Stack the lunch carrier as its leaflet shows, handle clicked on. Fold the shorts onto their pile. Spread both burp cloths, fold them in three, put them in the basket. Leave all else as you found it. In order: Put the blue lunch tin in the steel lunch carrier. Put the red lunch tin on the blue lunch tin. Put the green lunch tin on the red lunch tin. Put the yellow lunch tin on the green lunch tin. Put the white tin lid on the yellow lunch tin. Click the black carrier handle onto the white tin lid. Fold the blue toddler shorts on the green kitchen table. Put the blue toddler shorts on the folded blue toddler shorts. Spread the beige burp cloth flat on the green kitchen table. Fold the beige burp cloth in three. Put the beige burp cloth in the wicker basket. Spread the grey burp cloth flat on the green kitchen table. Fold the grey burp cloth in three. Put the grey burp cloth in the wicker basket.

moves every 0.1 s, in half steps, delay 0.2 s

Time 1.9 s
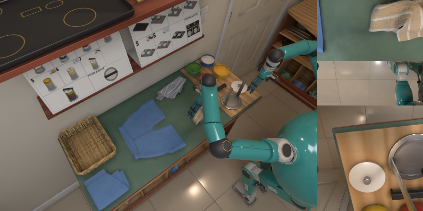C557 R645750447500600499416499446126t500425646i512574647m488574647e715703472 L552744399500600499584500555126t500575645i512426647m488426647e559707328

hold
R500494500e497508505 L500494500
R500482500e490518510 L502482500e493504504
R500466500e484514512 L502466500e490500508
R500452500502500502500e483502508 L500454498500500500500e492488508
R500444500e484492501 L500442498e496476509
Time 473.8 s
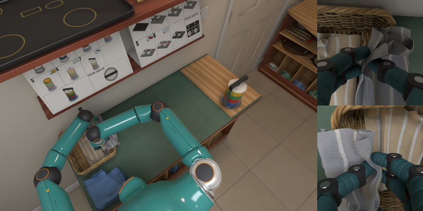C557 R415763357487597521419502442000t500498645i512509646m488509647e494695365 L393763387478591534581498558000t500505644i512492648m488484643e389701295

R471520482495500497500 L470518484493500495500
R473524481493500497500 L472524484493500495500
R476524483493500497500 L472524484493500495500
R476522483495500497500 L472524484493500495500
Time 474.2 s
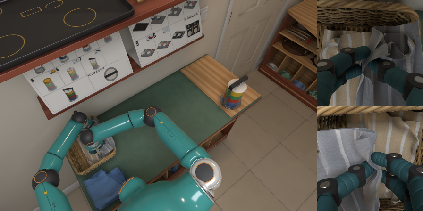C557 R409768353489598517419501442000t500498645i512509646m488509647e487698359 L387768383481594529581498558000t500505644i512492648m488484643e387703293

R475524481495500497500 L474524483493500495500e495504497
R475524481495500497500 L474524485493500495500
R475522481495500497500 L474522485495500495500m500510496
R473522481495500497500 L472524484495500497500
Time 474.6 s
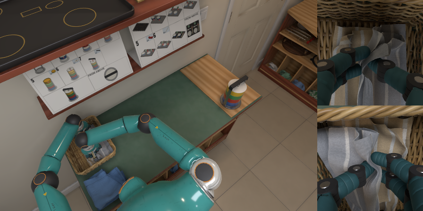C557 R404773349492599513418501442000t500498645i512509646m488509647e481702354 L381773380485596524581499558000t500505644i512492648m488484643e386705292

R475522481496500499500 L470522484496500499500
R480516486 L479516490
R488510490498498500500 L486510493498500498500
R494506493
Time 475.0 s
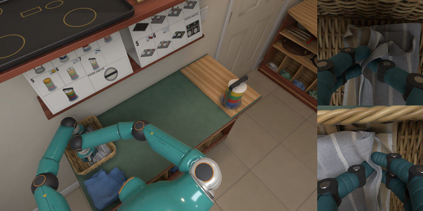C557 R398777346493599511419501442000t500498645i512509646m488509647e475705347 L376778376486597521581499558000t500505644i512492648m488484643e385707291

R499502496500500500500 L498502500
hold
hold
hold
Le498486502
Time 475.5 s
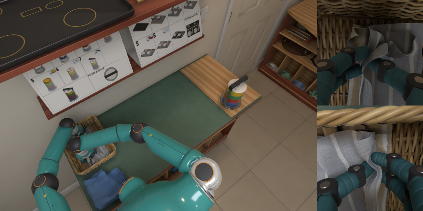C557 R398778345493599511419501442000t500498645i512509646m488509647e474706346 L375778376487597520581499558000t500505644i512492648m488484643e385708291

L500498502e499472504
Le501468506
Le504468507
Le506470509
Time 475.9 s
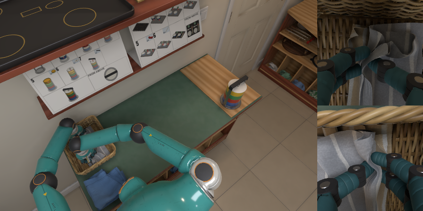C557 R398778345493599511419501442000t500498645i512509646m488509647e474706346 L375778376487597520581499558000t500505644i512492648m488484643e385703292

L500500502e506470509
L501498504502502502500e508472510
Le510474508
R500500498500500498500 L500496502502500498500
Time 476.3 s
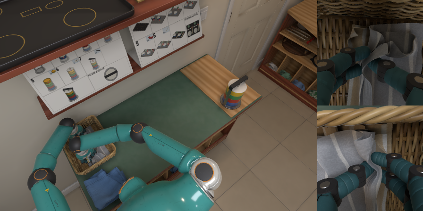C557 R398778345493599510419501442000t500498645i512509646m488509647e474706346 L375779376487597520581499558000t500505644i512492648m488484643e386697294

R499504496501500494500 L498502500501500496500
R499504496503500493500 L496504499503502493500
R497502497504502491500 L494502501504502491500
R497502497504502489500 L496502501504502491500
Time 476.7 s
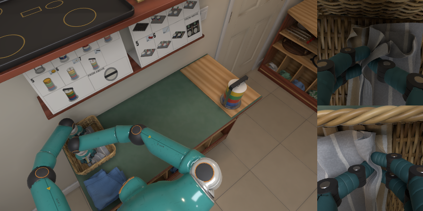C557 R397779345496599511419504442000t500498645i512509646m488509647e472706343 L375779376490597521582496558000t500505644i512492648m488484643e386696293

R499504496504500489500 L496504499504504491500
R499504496504500491500 L496504499504504491500
R497504495504502491500 L494502501504502491500
R497504495504500489500 L494502501504502491500
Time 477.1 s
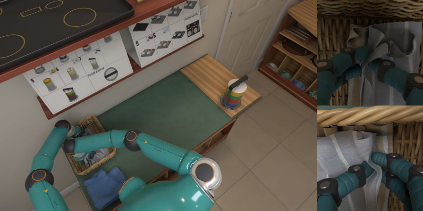C557 R397780345504599514419511443000t500498645i512509646m488509647e468706335 L374780375497597524582489556000t500505644i512492648m488484643e384698291

R499504494504500489500 L494504499504502491500
R501502494502500491500 L496502501505502493500
R501502496 L497500503503500495500
R501502496502500498500e493502479 L498500502502500498500
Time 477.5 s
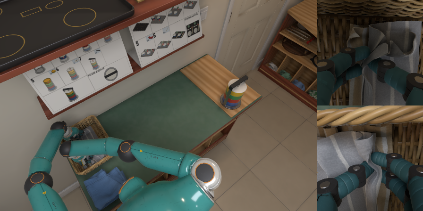C557 R396780344511598517419518444000t500498645i512509646m488509648e462707322 L374780375504596526582482554000t500505644i512492648m488484643e383700290

Re495502489 L498500502
hold
hold
R499500496498500500500t500528480i500477488 L497498503t500473483m500510497
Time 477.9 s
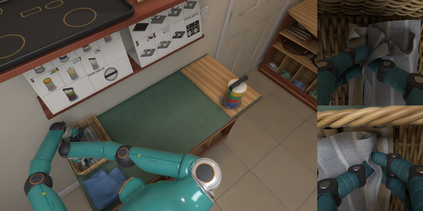C557 R396780344512598518420520444000t500498645i512509646m488509648e461708320 L374780375505596526582480554000t500505644i512492648m488484643e383701290

Rt500518487i500485492m500482490 L496498501500500502500t500482489i500520490m500506499
R497498495497500503500t500497497i500500498m500499497 L494496499499498504500t500501498i500502496m500500502
R494498493495500505500t500482500i500511500m500511499 L492496500497498505500t500515501i500488498m500495503
R497498495495500505500t500480501i500514501m500513500 L494496499497500505500t500518502i500486499m500495504
R495498497497500505500t500481502i500515502m500514501 L498498498497500505500t500519502i500485500m500495502
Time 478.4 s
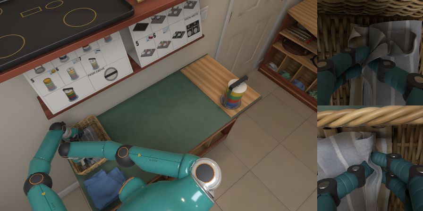C557 R396780343510598516419517443000t500495644i512508645m488509646e462707323 L373780375504597526582482555002t500506643i512491647m488483644e383700290

R494496499497500505500t500492501i500507501m500507500 L495498497497498505500t500508501i500493501m500498501
R495496497497500505500t500498500i500502500m500502500 L495498497497498505500t500502500
R495498497497500505500t500501500i500499500 L495498497497500505500t500498500i500501500
R496498499497500505500 L497498497497500505500i500501500
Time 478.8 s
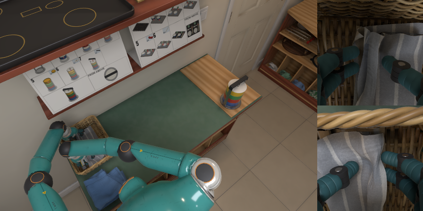C557 R395780342507599513419513443029t500476645i512522647m488522647e464707327 L372780374500597524582486556029t500524645i512478646m488479647e383699290

R496498499t500501500 L497500497497500503500
R498498498498500502500
R498500498 L500500500
hold
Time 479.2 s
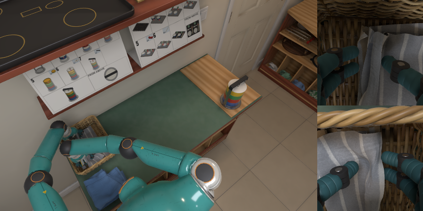C557 R394779342504599511419510443027t500477645i512521647m488522647e465707329 L371779373497598521582490556027t500522645i512479647m488479647e384699291

hold
L500500500500498502500
hold
L500500500500500500500
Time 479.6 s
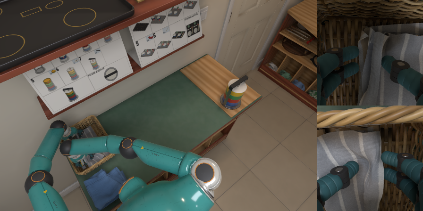C557 R393779342503599511419509443027t500477645i512521647m488522647e465707329 L371779373497598521582490556026t500522645i512479647m488479647e384699291

hold
hold
R498500498497498505500 L498500498497500503500
R498498498493498508500 L495500497493498508500
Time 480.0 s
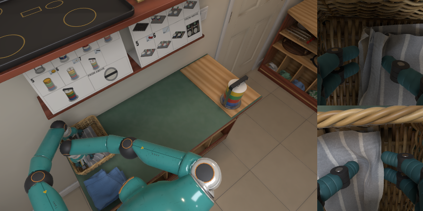C557 R393779342503599511419509443027t500477645i512521647m488522647e465707329 L371779373497598521582490557026t500522645i512479647m488479647e384699291

R498498500494500510500 L495498497494498510500
R496500499494500510500 L495498497494498510500
R495500497492500510500 L495498497494498510500
R495498497492498510500 L495498497494498510500
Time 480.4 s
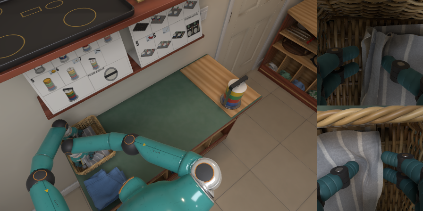C557 R393779341498600507419502442027t500478645i512521647m488522647e468707335 L370779373491598517581497558026t500522645i512479647m488479647e386698293

R498498498494498510500e514496528 L497498497493498508500
R498496500493500508500 L497496497493498508500
R498490498 L497492497497498507500e505484505
R498484498498500502500 L497488497
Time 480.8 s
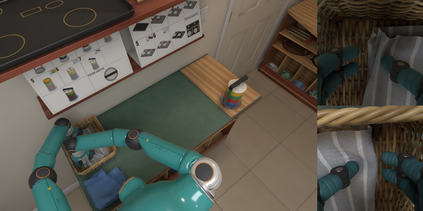C557 R392779341491600502419494441027t500478645i512521647m488522647e471707340 L369779372485598513581505559026t500522645i512479647m488479647e388697295

R499480496 L499484496500500502500
R500480500 L501484496500500502500
R500478500 L502478498502500502500
R502478500 L504480499502500502500
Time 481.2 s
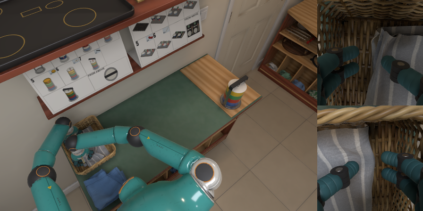C557 R392775340489599501419491441027t500478645i512521647m488522647e472705342 L368776371482598512580508560026t500522645i512479647m488479647e387693294

R504476499502500500500 L504480499502500502500
R508474498 L506478499504500501500
R514470497504500501500 L511472495507500503500
R520466496 L515470495507500503500
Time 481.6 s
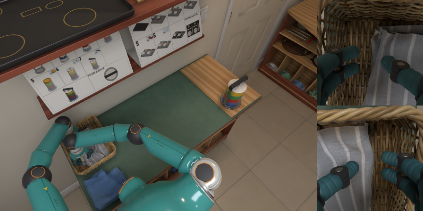C557 R392770340489599501419492441027t500478645i512521647m488522647e473702344 L369771371481597514580507560026t500522645i512479647m488479647e385689292

R522464497504500499500 L518468496509502502500
R520464498504500499500 L520468496509502504500
R520464496506500501500 L520466496509500504500
R522464497 L521466495511500502500e493460485
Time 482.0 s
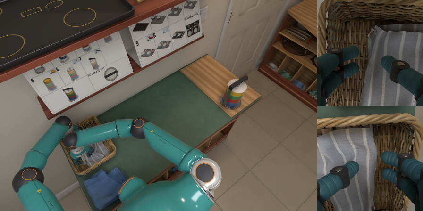C557 R396763339489599504419493441027t500478645i512521647m488522647e476698349 L372765370479596520580505559026t500522645i512479647m488479647e381681288

R520466498504500499500 L520468496511500502500
R518470496504500499500e511472512 L518472496507500505500
R510480498 L510482498505500503500
hold
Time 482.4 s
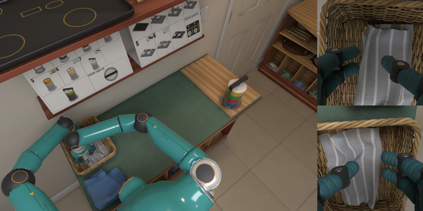C557 R401755339488599508419495441027t500478645i512521647m488522647e480692353 L377758369476593527580503560026t500522645i512479647m488479647e380674285

R500502500
L500500500
R500502500 L500500502
R499510504 L499508506497502497500
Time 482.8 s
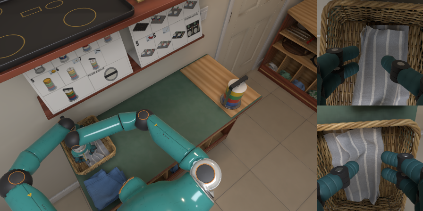C557 R401754339488599509419496441027t500478645i512521647m488522647e480691354 L377756369475593529580503560026t500522645i512479647m488479647e380673284

R496520509502500500500 L496520511495502495500
R493532514502502498500 L493530516494500493500
R491540516502502498500 L493534522492500492500
R492544518503500497500 L491540523492502490500
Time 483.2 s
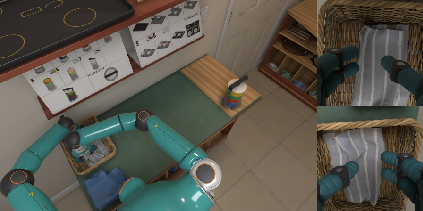C557 R401757340489599509419496441027t500478645i512521647m488522647e479694353 L377759371478594526581502559026t500522645i512479647m488479647e381677287

R492546518503500497500 L491542525492502490500
R490546519502500498500 L491542525492500492500
R492542518502500498500 L493540522492500492500
R494540511502500498500 L497538513
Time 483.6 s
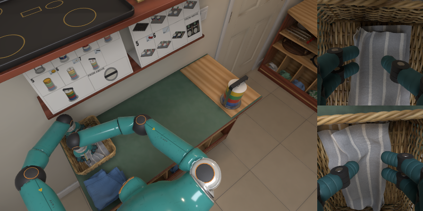C557 R399766344491599511419499442027t500478645i512521647m488522647e477699350 L375768376486597520581500559026t500522645i512479647m488479647e387689294

R497538507500500498500 L499534504498500498500
R500534502 L498530502
R500532502 L500528502
R498526502 L500524502500500500500
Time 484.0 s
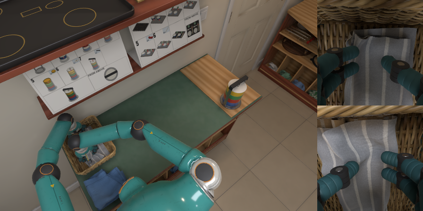C557 R398775346493599511419501441027t500478645i512521647m488522647e475704347 L375775378489598517581499558026t500522645i512479647m488479647e392698298

R500522502498500500500 L500520502500500498500
R500516502 L500516500
R500512502 L500510500
R502506502 L503504503
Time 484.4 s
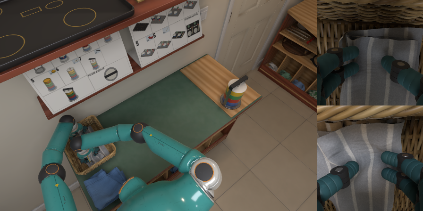C557 R398781347493599510419500441027t500478645i512521647m488522647e475707346 L375781378490598516581499558026t500522645i512479647m488479647e394702299

R507502505 L505502505
R512500508 L508500507
R512500510 L510500506
R512500510 L510500506
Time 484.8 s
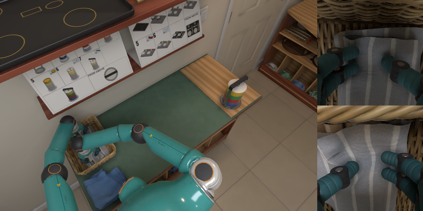C557 R399782348493599510419500441027t500478645i512521647m488522647e476708347 L376781379490598516581499558026t500522645i512479647m488479647e395702299

R512500510 L510500506
R512500508e508492510 L510500506
R510498508e506490511 L508498507
R507492505 L505492503
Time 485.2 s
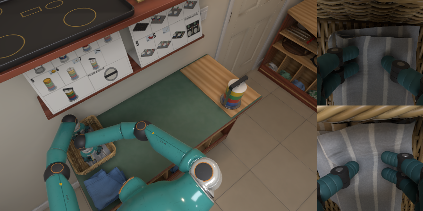C557 R402782349493599510419500441027t500478645i512521647m488522647e479707350 L378782380490598516581499558026t500522645i512479647m488479647e397703301

R504488499 L504488499
R502476500502500500500 L502476498502500502500
R503470497 L503472497503500503500
R503466497502500502500 L505468497e481460490
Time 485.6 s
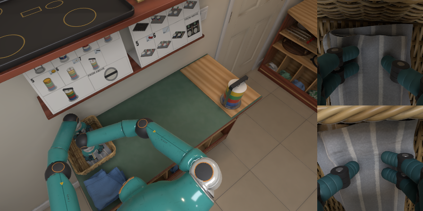C557 R403779350493599510419500441026t500478645i512521647m488522647e480705352 L379779381490598517581499558026t500522645i512479647m488479647e395700300

R505464495 L507462496504500501500e479456488
R508460490 L508462490507500503500
R508454482502500502500 L509460484507500505500
R511456475 L511462477508500507500
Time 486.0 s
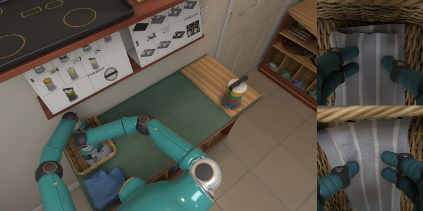C557 R404772349492599512419501442027t500478645i512521647m488522647e481700354 L380772380488597520581499558026t500522645i512479647m488479647e390691297

R511452475502500502500 L513458477510500506500
R511450475502500502500 L514456479511500506500
R513452477 L514458479510500506500
R510458479502500500500 L512464481507500505500
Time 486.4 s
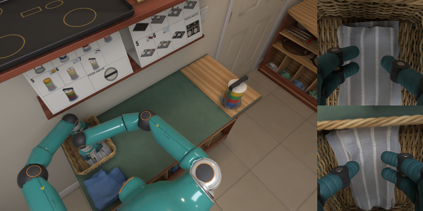C557 R406761344491599514419501441027t500478645i512521647m488522647e483694357 L382763375483595526581498558026t500522645i512479647m488479647e383680290

R507472486 L510476488505500503500e495468485
R503486493 L505488493502500502500
L500496498
hold
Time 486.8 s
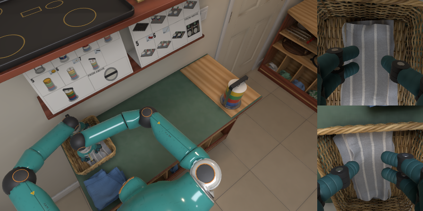C557 R408754340491599515419501442027t500478645i512521647m488522647e483691357 L384756372480593531581498558026t500522645i512479647m488479647e382673286

R500500500
R504498499t500495500i500505500m500504500 L502498498t500504500i500496500m500496500
R521488495t500487500i500513500m500513500e515486511 L508486480t500513500i500487500m500487500
R539476491498500500500t500479500i500521500m500521500e527478521 L513470458498500498500t500521500i500479500m500479500
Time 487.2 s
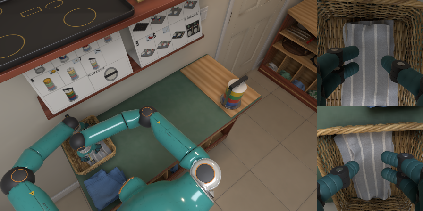C557 R408753340491599515419501442027t500478645i512521647m488522647e484691357 L384756372480593531581498558026t500522645i512479647m488479647e381673286

R550470487498500498500t500474500i500526500m500526500 L517462445t500526500i500474500m500474500
R555470488t500472500i500528500m500528500 L518464443498500498500t500527500i500472500m500472500
R556470492498500498500t500475500i500529499m500528499 L518464443495500497500t500528500i500472500m500472500
R557470498495500497500t500477500i500522500m500522500 L518464441t500523501i500473500m500477500
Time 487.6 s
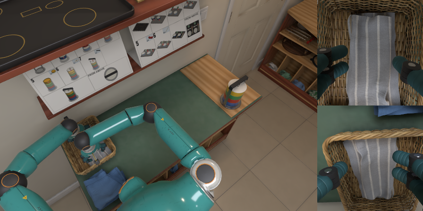C557 R417748338491599514419501442072t500455646i512544647m488544647e491686362 L387750363480593531581498558071t500545646i512457647m488457647e378665278

R558472504i500517499m500518499 L517466439493500495500t500514500i500482499m500482499
R559474509497500497500t500490500 L517470439490500494500t500509499e489470459
R558476514497500497500t500495500 L517472439490500494500e493468461
R559480516495500497500m500501500 L517474437488500492500
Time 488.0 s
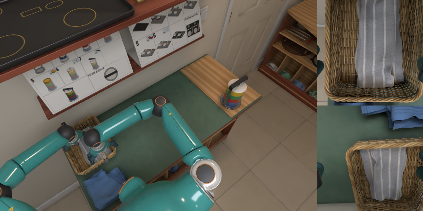C557 R430742338492599511419501442126t500429646i512571647m488572647e501683368 L391742349483595527581498558126t500571647i512427647m488428647e375658268

R559478518495500497500 L516472435488500492500
R560480520 L516476435488500492500
R559478518497500497500 L517474437489502494500
R559478518497500497500 L517474437489500494500
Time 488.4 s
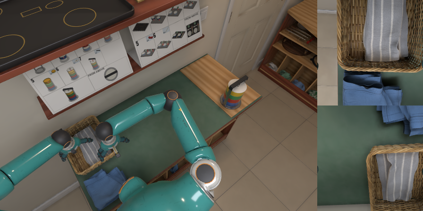C557 R443737341494599508419500442126t500425646i512574646m488574646e513681373 L395736335488597520581498559126t500575645i512426647m488426647e372654259

R559480518495500497500e559482509 L517474437488500492500
R557480518495500497500 L517474437488500492500
R548482514497500497500 L515478446490500494500
R537486510 L511484459493500495500
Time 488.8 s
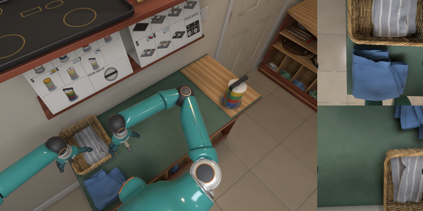C557 R456732345496600506419500442126t500425646i512574646m488574646e527678375 L399730321493599512581499558126t500575645i512426647m488426647e370651249

R520492508 L505492476
hold
hold
hold
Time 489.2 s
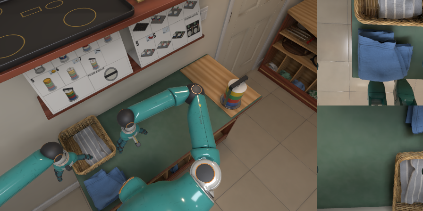C557 R463730347497600505419500442126t500425646i512574646m488574646e532677376 L401727313495600508581499558126t500575645i512426647m488426647e370650245

L500500500
hold
hold
hold
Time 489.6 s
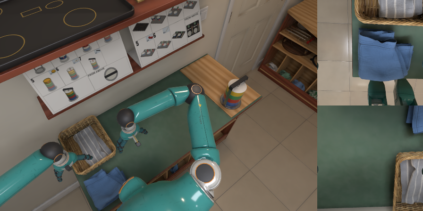C557 R463730347497600505419500442126t500425646i512574646m488574646e532677376 L401727313495600508581499558126t500575645i512426647m488426647e370650245

hold
hold
hold
hold
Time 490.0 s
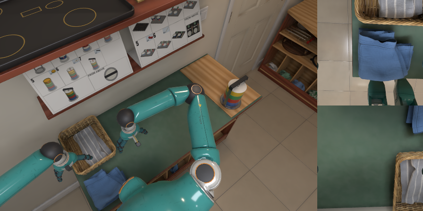C557 R463730347497600505419500442126t500425646i512574646m488574646e532677376 L401727313495600508581499558126t500575645i512426647m488426647e370650245

hold
